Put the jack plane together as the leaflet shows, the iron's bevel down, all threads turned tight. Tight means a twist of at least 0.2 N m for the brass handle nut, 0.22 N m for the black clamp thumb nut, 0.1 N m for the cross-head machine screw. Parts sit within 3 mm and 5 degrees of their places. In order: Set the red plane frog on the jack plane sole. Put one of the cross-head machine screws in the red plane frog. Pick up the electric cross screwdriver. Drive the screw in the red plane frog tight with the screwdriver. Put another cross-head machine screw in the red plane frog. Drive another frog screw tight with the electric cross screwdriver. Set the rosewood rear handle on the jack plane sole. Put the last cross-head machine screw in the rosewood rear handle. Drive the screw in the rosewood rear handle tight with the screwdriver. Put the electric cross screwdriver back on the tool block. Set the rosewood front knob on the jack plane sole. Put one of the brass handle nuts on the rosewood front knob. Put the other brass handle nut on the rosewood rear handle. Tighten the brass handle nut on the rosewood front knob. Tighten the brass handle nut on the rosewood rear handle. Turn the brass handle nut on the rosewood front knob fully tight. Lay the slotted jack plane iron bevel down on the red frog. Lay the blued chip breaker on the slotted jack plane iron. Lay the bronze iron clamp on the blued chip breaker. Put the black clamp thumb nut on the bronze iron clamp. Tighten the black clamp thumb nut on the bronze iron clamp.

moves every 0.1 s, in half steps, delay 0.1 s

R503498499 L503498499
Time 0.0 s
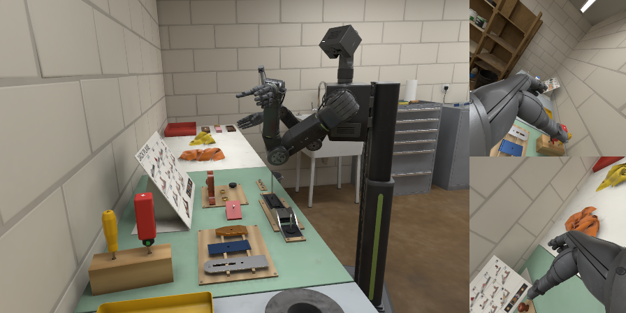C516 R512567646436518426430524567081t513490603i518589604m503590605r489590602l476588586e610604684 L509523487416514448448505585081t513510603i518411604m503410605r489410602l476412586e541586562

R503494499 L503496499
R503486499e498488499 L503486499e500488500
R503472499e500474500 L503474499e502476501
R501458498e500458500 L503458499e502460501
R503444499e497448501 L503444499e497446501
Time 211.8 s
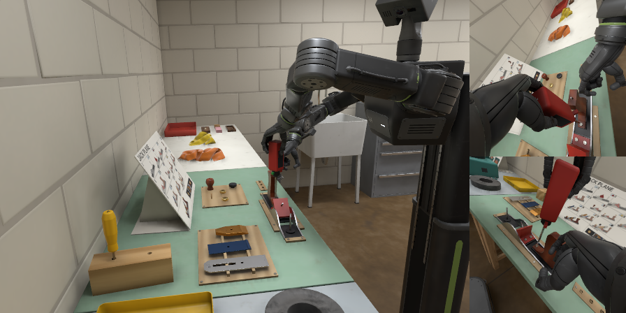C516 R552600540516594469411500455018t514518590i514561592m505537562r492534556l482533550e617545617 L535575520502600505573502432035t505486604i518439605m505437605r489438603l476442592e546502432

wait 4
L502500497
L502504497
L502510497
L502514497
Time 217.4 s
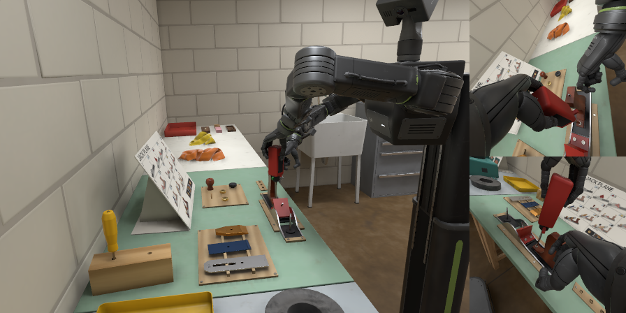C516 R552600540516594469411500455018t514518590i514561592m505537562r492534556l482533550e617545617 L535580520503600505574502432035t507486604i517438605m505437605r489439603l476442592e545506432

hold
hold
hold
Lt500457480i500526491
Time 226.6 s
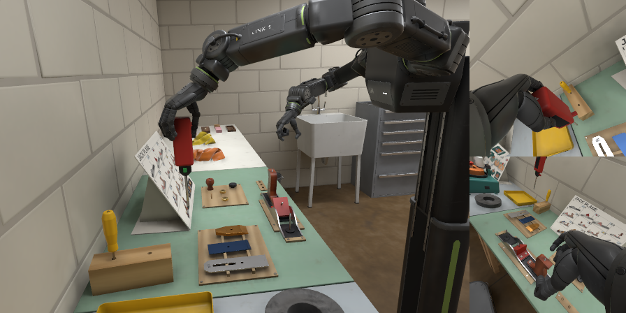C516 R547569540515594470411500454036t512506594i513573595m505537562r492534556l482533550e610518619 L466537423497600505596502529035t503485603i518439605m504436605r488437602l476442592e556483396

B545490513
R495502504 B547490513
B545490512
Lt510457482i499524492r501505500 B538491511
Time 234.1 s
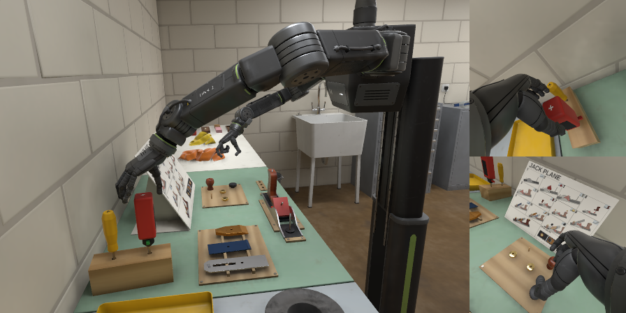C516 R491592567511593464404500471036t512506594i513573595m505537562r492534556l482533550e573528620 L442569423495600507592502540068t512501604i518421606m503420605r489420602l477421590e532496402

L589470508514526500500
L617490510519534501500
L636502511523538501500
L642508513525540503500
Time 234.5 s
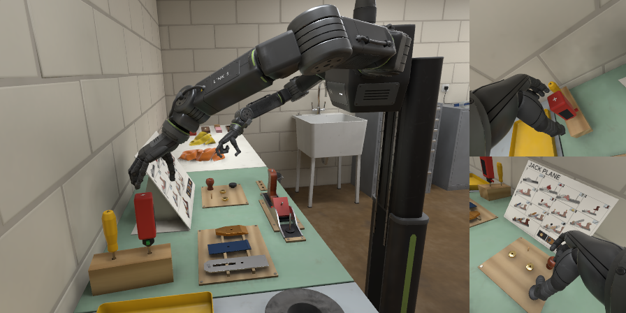C516 R491592567510593464404499471036t512506594i513573595m505537562r492534556l482533550e573528620 L455564425495599515596501528068t512501604i518421606m503420605r489420602l477421590e544493389

L643512514526540501500
L642514515524540500500
L641520517520538499500
L640526516517536500500
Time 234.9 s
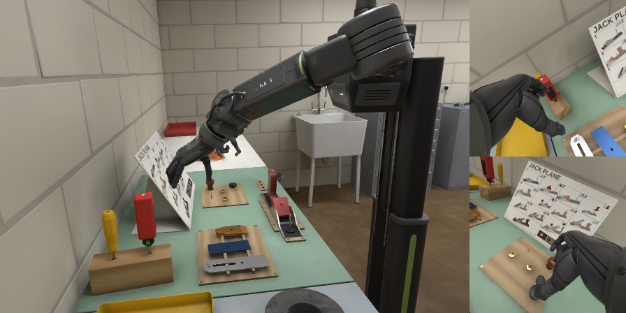C516 R491592567510593464404499471036t512506594i513573595m505537562r492534556l482533550e572528620 L477566427498596528600500507068t512501604i518421606m503420605r489420602l477421590e563496378

L638534518514530500500
L637542516513526499500
L636548518508524498500
L631552518507522497500
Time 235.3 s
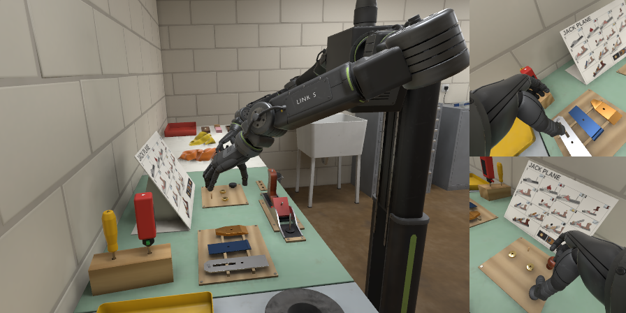C516 R491592567510593464404499471036t512506594i513573595m505537562r492534556l482533550e572528620 L498571430503594534600500490068t512501604i518421606m503420605r489420602l477421590e579500373

L622552516504518498500
L606546515504516498500
L582534511504512498500
L558524508
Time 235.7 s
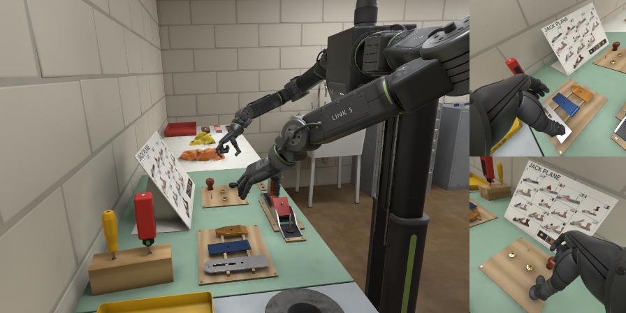C516 R491592567510593464404499471036t512506594i513573595m505537562r492534556l482533550e572528620 L517579432507593536598500480068t512501604i518421606m503420605r489420602l477421590e589502372

L534514504501504498500
hold
L508502503500502500500
hold
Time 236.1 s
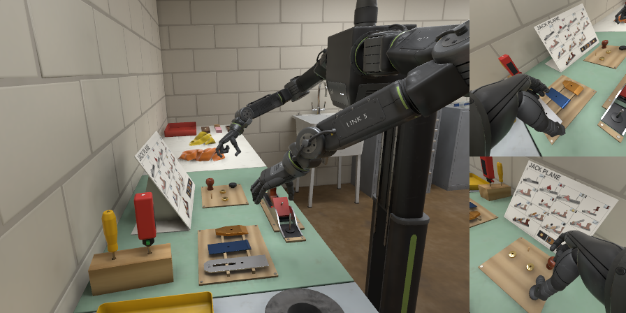C516 R491592567510593464404499471036t512506594i513573595m505537562r492534556l482533550e572528620 L522581433508593536598500478068t512501604i518421606m503420605r489420602l477421590e591502372

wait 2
Li500499500
Lt500502500i500497500m500498500r500506500l501500500
Lt500506499i501494499m501495500r500526493l502515503
Lt500508499i502492499m502492500r501542475l505539493
Lt500508499i502493499m502492500r502537460l505546472
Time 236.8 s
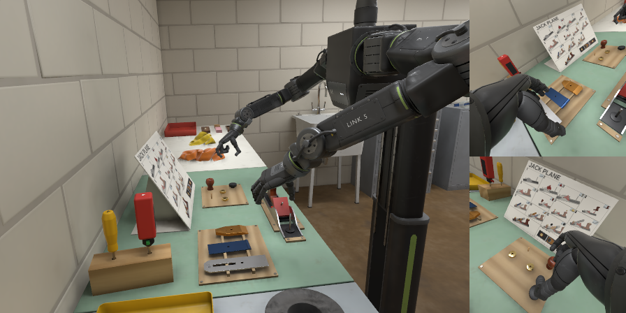C516 R491592567510593464404499471036t512506594i513573595m505537562r492534556l482533550e572528620 L523581433509593537597500477075t512504604i518416605m504417605r489436600l478429592e591502372

Lr502521461l503529460
Lr501506478l501509467
Lr501501494l500499485
Lr500500498l501500497
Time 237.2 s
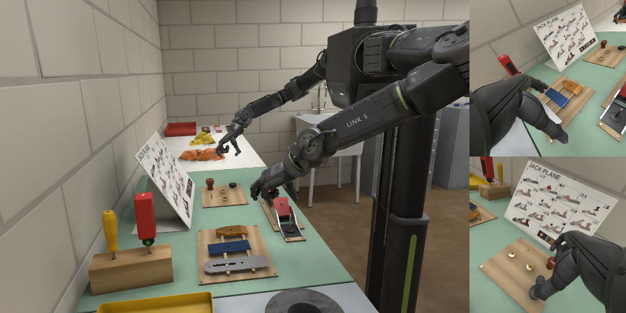C516 R491592567510593464404499471036t512506594i513573595m505537562r492534556l482533550e572528620 L523581433509593537597500478081t512511603i520412605m505411605r492466558l482468553e591502372

Rt501499501i500501502m500500501 Lr500500498l500500498
Rt501497505i501504506m500501510 Lr500500498
Rt501491509i503510509m499511529 Lr500500498
Rt500486508i504513507m499537539 Lr500500499
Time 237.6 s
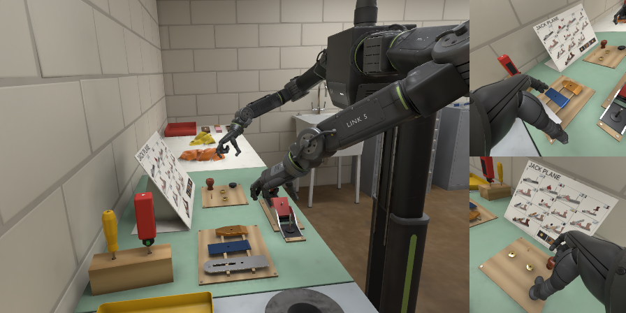C516 R491592567510593464404499471042t513503599i514578601m505537574r492534556l482533550e572528620 L523581433509593537597500478081t512511603i520412605m505411605r492466556l482468550e591502372

Rt501488505i505510504m500549532
Rt500493501i505505501m501541515
Rt500497500m501523502
hold
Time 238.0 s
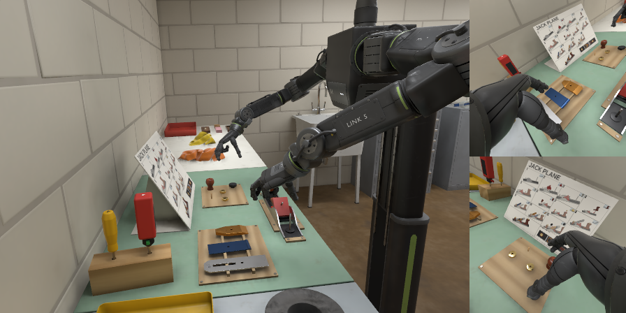C516 R491592567510593464404499471081t513491604i520589604m505586606r492534556l482533550e572528620 L523581433509593537597500478081t512511603i520412605m505411605r492466555l482468550e591502372

hold
R493506503t499510501i500495501m500494500 L514506505
R483514503t500511501i500489501m500488500 L530518509500502500500
R461530507t500512501i500487501m500488500 L561536520500504500500e504500498
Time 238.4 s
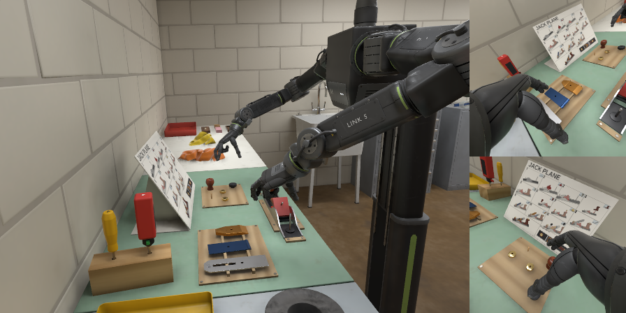C516 R490593567511593464404500471073t513497605i520583606m505583605r492534556l482533550e572528620 L524582433509593536597500477081t512511603i520412605m505411605r492466555l482468550e591502372

R443546509t500504500 L586552530500506500500
R425560514500500500500t500512500m500495500r500500499l500500499 L609564539500508500500e493506500
R418568514t500502500i500500499m500498500r500500499l501500500 L619568543500510500500e480510501
R422566514t500504500i500499500m500497500r500500499 L616566543500510500500
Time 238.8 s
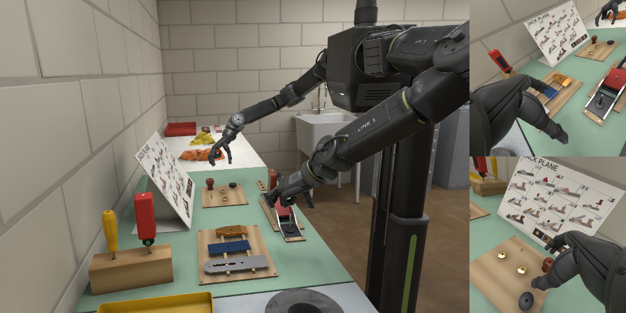C516 R479601569511592463404500470055t513507605i520575606m505575605r492534555l482533550e564536612 L539592438510593535597500474081t512511603i520412605m505411605r492466555l482468550e591502372

R432558511t501519498i499489500m500489499r500500499l500500499 L605560541503510499500
R450544509t500499500i500498500m500498500r500500501l500500501 L582546532
R467528506r500500501 L559532524503506499500
R482516505l500500501 L535516512
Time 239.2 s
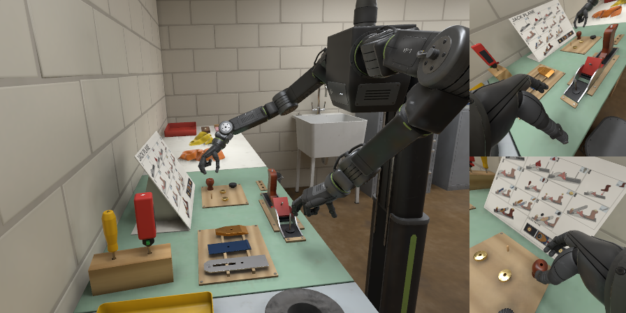C516 R470609570511592463404500470048t513511605i520571605m505571605r492534555l482533550e555541602 L553600444512593536595500470081t512511603i520412605m505411605r492466555l482468550e585505372

hold
hold
L502500501
hold
